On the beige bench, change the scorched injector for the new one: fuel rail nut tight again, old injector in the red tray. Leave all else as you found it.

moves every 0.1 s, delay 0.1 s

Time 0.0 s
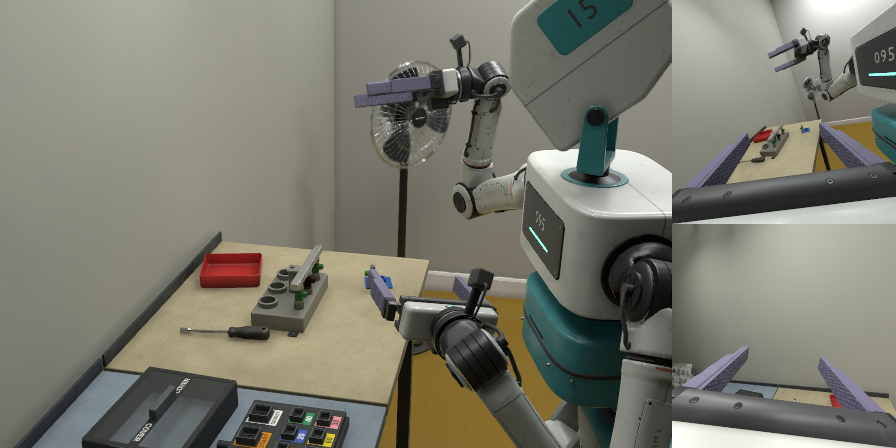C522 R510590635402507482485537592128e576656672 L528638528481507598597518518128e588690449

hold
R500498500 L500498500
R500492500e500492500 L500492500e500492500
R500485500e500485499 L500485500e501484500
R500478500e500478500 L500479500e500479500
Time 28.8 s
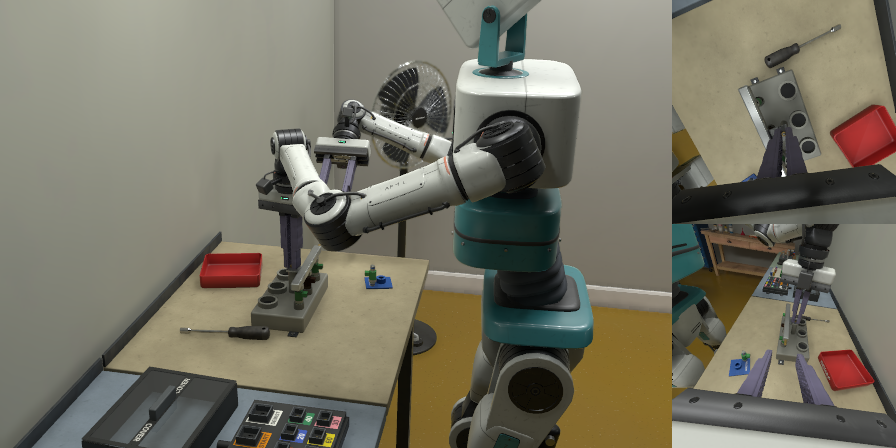C522 R495664687481557420403500523044e577650726 L474682637500600500406500534018e497629567

hold
L500500500500504501500
L500500500500524500500e500499499
L500500500500546500500
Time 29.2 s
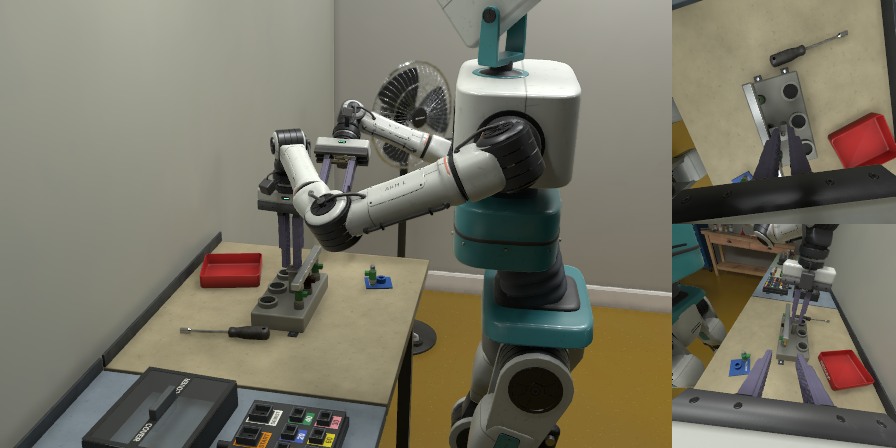C522 R495664687481557420403500523044e577650726 L474682637500600500411500546014e497628567

L500500500500557500500
L500500500500558500500
L500500500500558500500
L500500500500558500500
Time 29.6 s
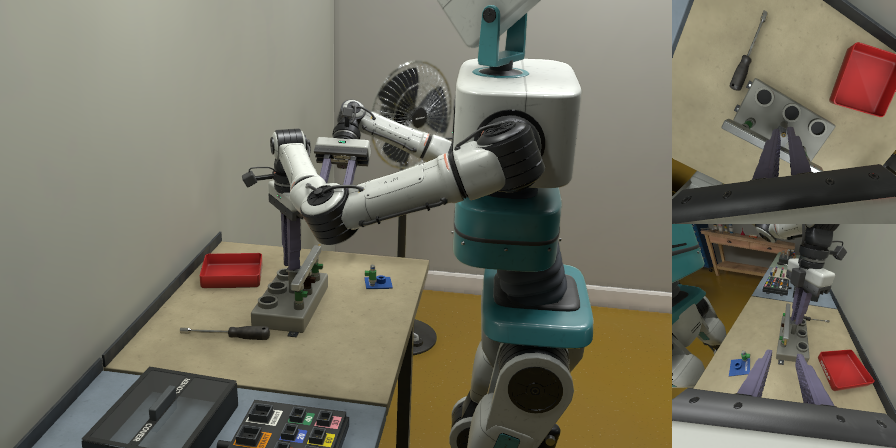C522 R495664687481557420403500523044e577650726 L474682637500600500477500597014e495624566

L500500500500558500500
L500500500501558500500
L500499500500558500500
L500500500500558500500
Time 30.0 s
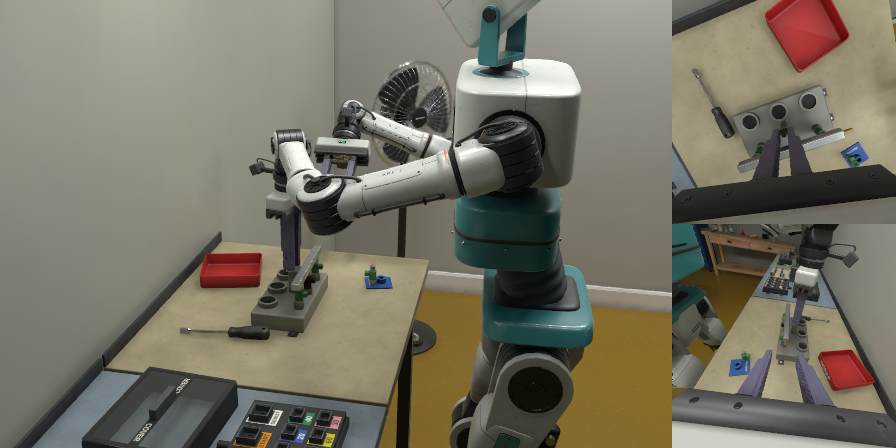C522 R495664687481557420403500523044e577650726 L474682637500600500559500581014e493619565

L500500501500558500500
L501500500500558499500e499497499
L500499500500558499500
L500500500500558500500
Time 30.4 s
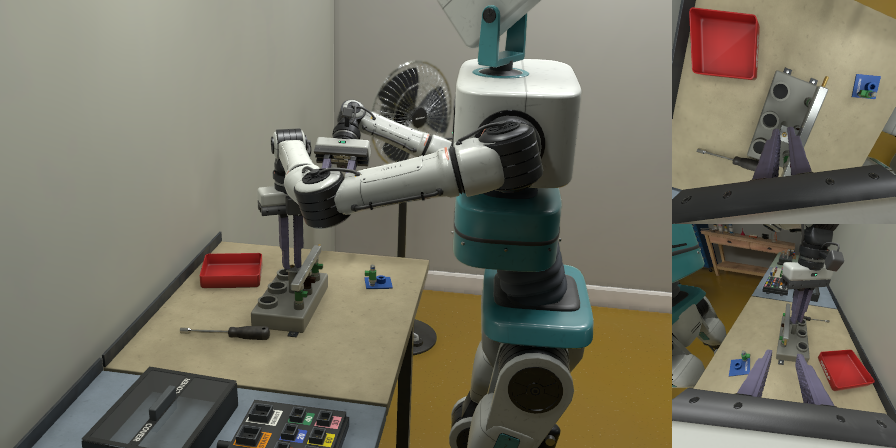C522 R495664687481557420403500523044e577650726 L474682637500600500599500517014e493617565

L500500500500558500500
L500500500500558500500
L500500500500558500500
L500500500500558500500
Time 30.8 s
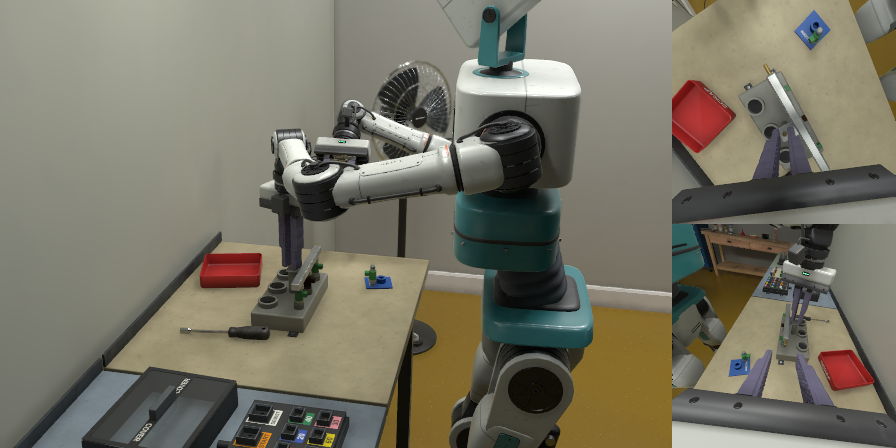C522 R495664687481557420403500523044e577650726 L474682637500600500569500428014e492614564

L500500500500558500500
L500500500500558500500
L500500500500559499500
L500500500500559500500
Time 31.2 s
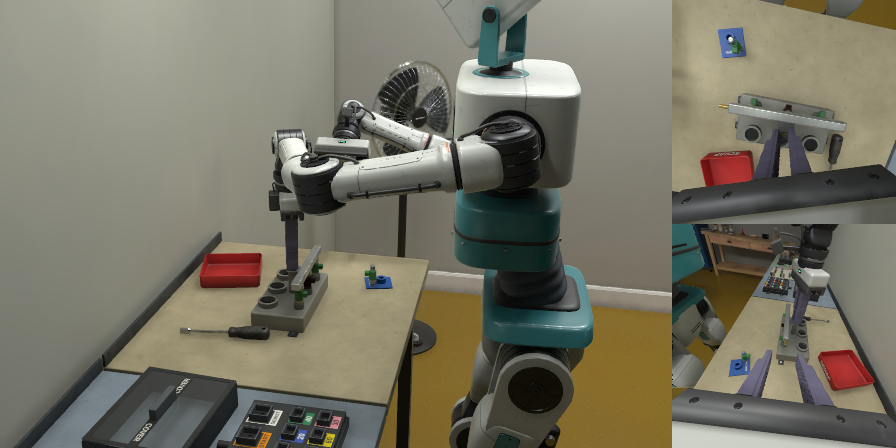C522 R495664687481557420403500523044e577650726 L474682637500600500489500401014e491611564

L500500500500558500500
L500500500500554500486
L500500500500534500500
hold
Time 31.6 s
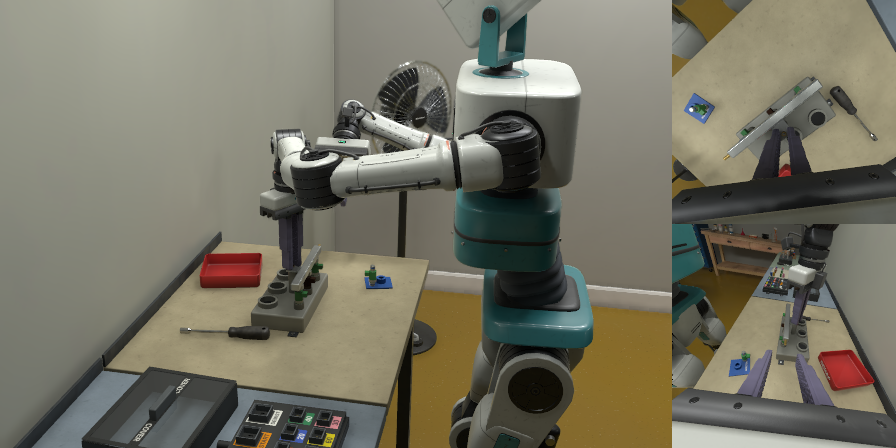C522 R495664687481557420403500523044e577650726 L474682637500600500426500433014e491609564

hold
L500500500500500500500
hold
L500500500500496500500
L500500500500476500500
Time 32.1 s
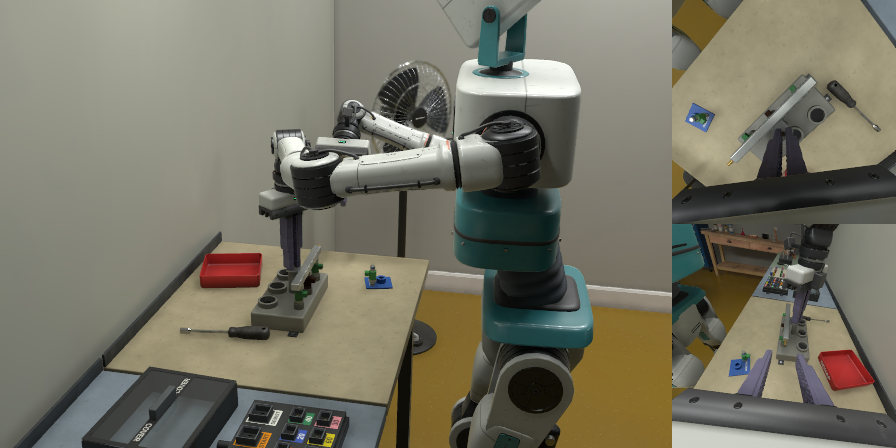C522 R495664687481557420403500523044e577650726 L474682637500600500425500434008e491609564

L500500500500454500500e501506500
L500500500500444500500
L500499500500442500500
L500499500500442500500
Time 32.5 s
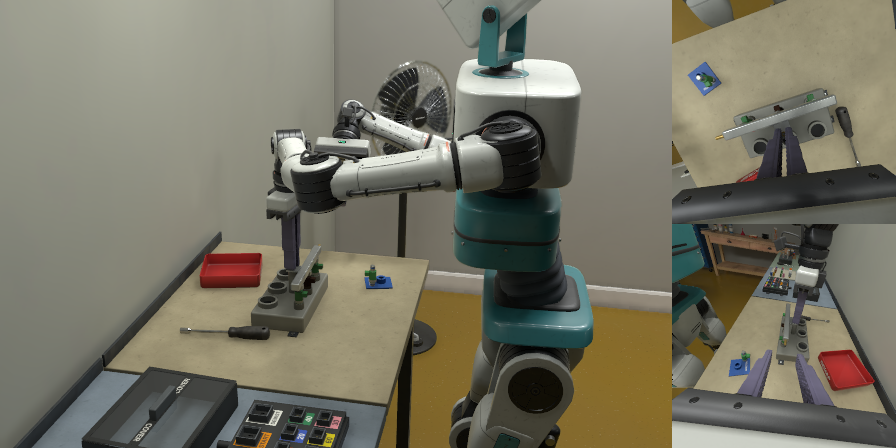C522 R495664687481557420403500523044e577650726 L474682637500600500483500402008e491611564

L500499500500442500500
L500499501500442500500
L500499501500442500500
L500499501501442500500e502509500
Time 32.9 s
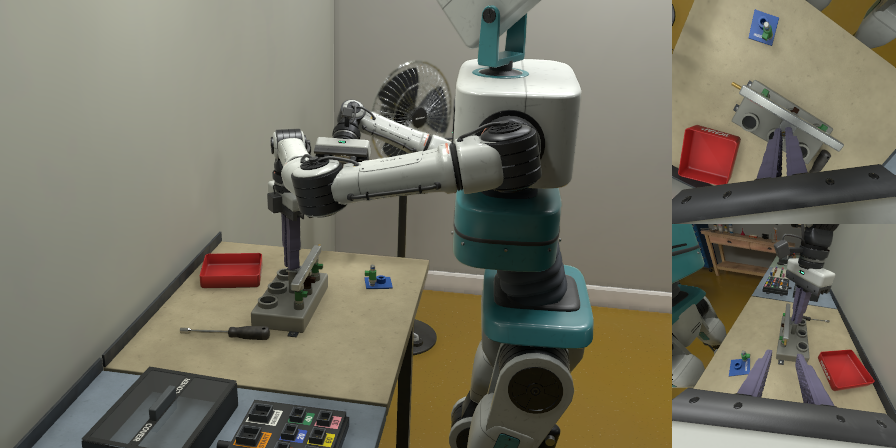C522 R495664687481557420403500523044e577650726 L474682637500600499564499423008e492613564

L500499501501442500500
L500499501500442500500
L500499501500442500500
L499499501500442501500
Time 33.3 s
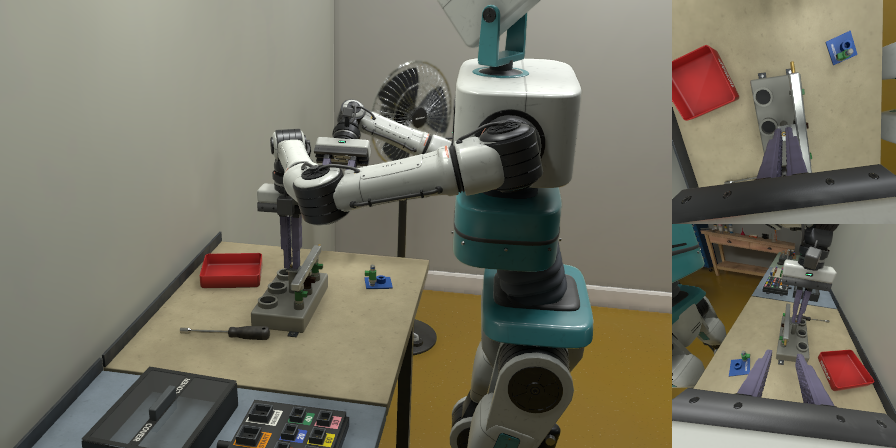C522 R495664687481557420403500523044e577650726 L474682637501600500600499500008e493617565

L499499501500442501500
L499499501500442501500
L499500501500441501500
L499499501500441501500e503509502
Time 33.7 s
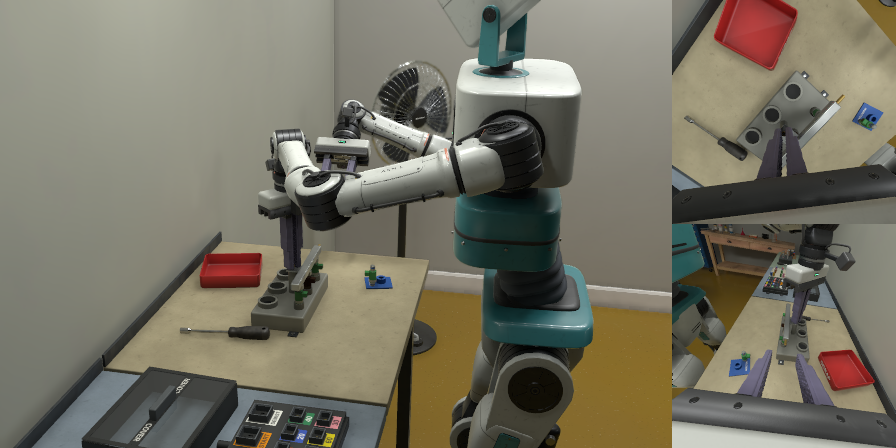C522 R495664687481557420403500523044e577650726 L474682637501600500572499569008e493619565

L499499501500442501500
L499499501499442500500
L498500501500442500500
L498500500500442500500
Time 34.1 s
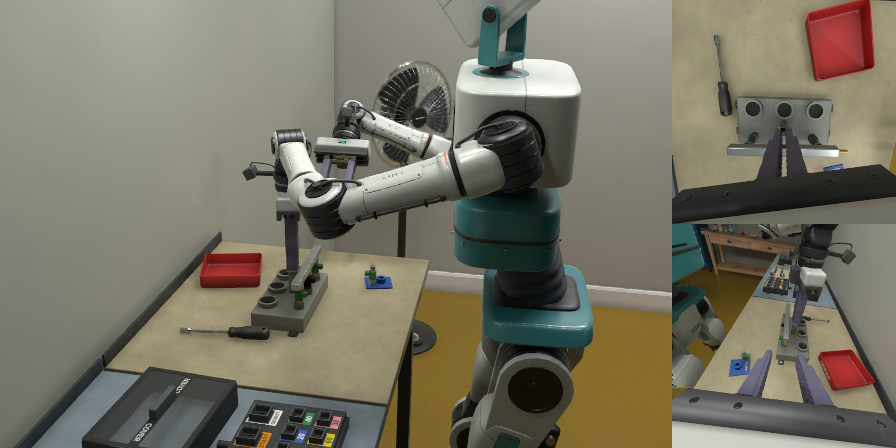C522 R495664687481557420403500523044e577650726 L474682637501600500482500598008e495624565

L498499500500442500500e506513503
L499499500499442501500
L499499500499446500500
L499499500500466500500
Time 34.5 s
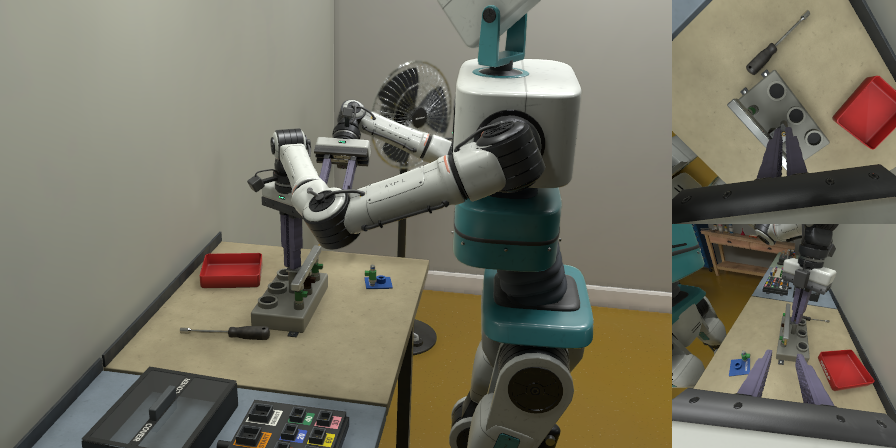C522 R495664687481557420403500523044e577650726 L474682637500600500414500551007e497629567

hold
L499500500500498500500
hold
hold
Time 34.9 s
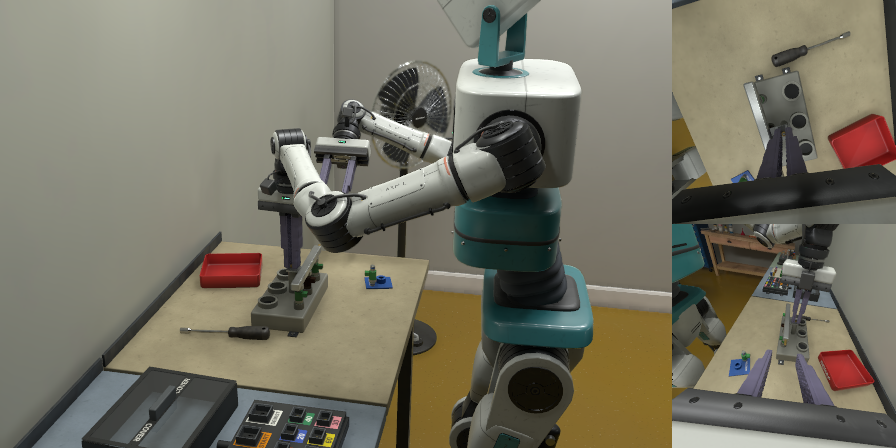C522 R495664687481557420403500523044e577650726 L474682637500600500405500532007e498629567

L499500500500501500510
L499500500500501500507
hold
hold
L500500500500504500500
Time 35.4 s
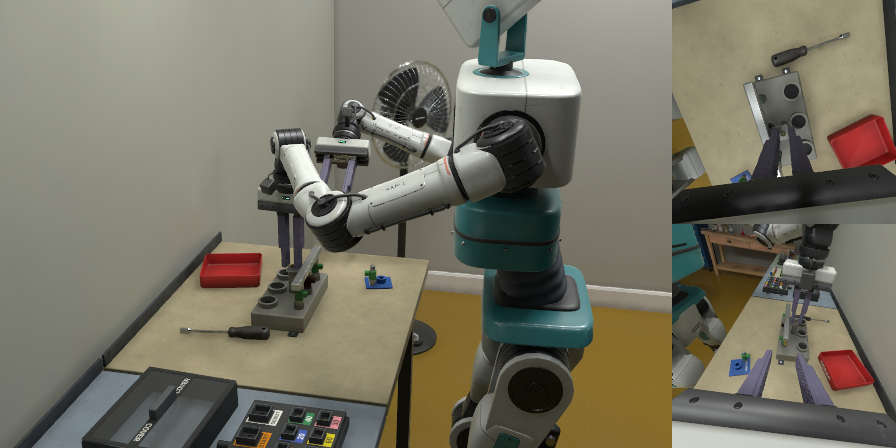C522 R495664687481557420403500523044e577650726 L474682637500600500405500532017e498629568

L501500500500524500500
L501500499500546500500
L500500499500556500500
L499500500500558500500
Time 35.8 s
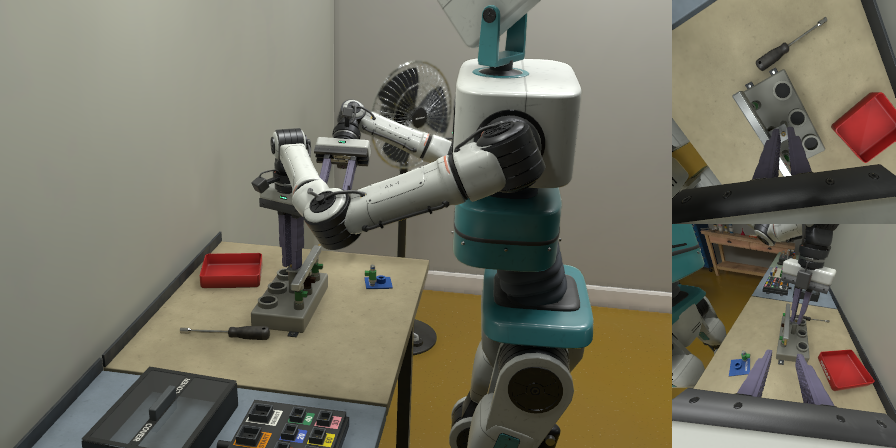C522 R495664687481557420403500523044e577650726 L474682637500600500422500563014e497627567

L500500500500558500500
L500500500500558500500
L500500500500558500500
L500500500500558500500
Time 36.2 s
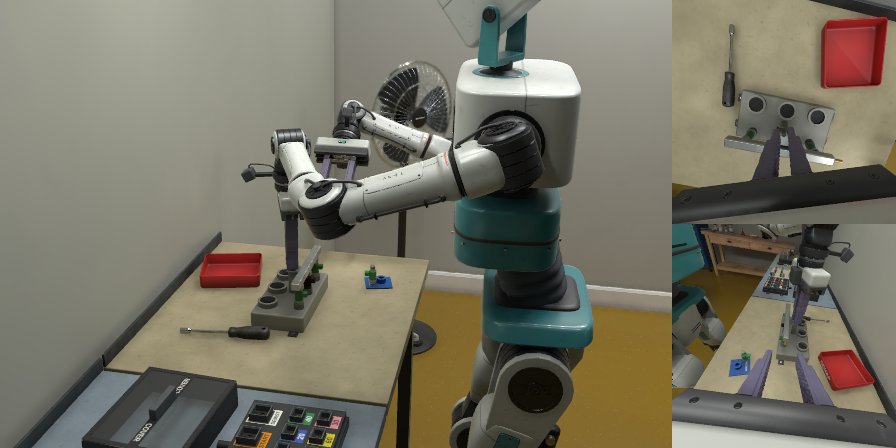C522 R495664687481557420403500523044e577650726 L474682637500600500509500600014e494621565

L500500500501558500500
L500500500500558500500e498495498
L500499500500558500500
L501500501500559499500
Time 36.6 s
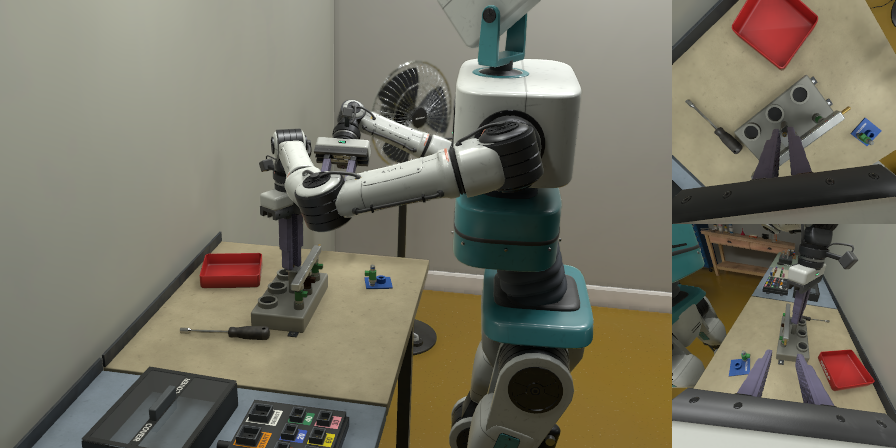C522 R495664686481557420403500523044e577650726 L474682637500600500582500557014e493618565

L500500500500559500500
L500500500500558500500
L500500500500558500500
L500500500500558500500
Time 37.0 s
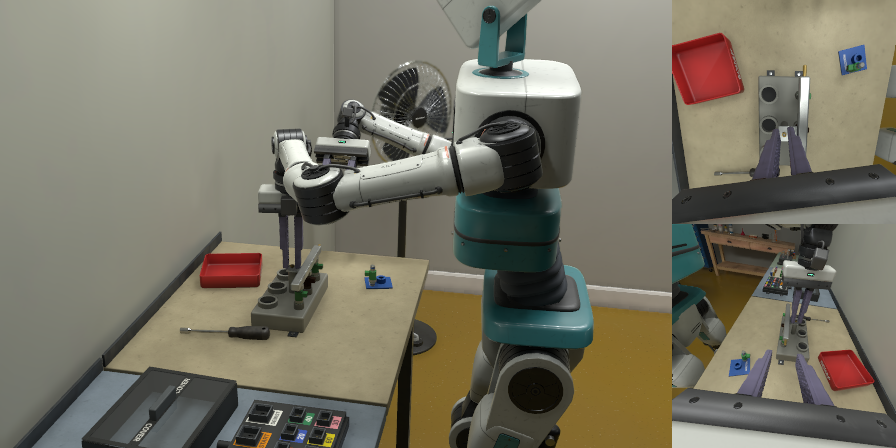C522 R495664687481557420403500523044e577650726 L474682637500600500596500474014e492614564

L500500500500558500500
L500500500500558500500
L499499500500558500500
L500500500500558500500
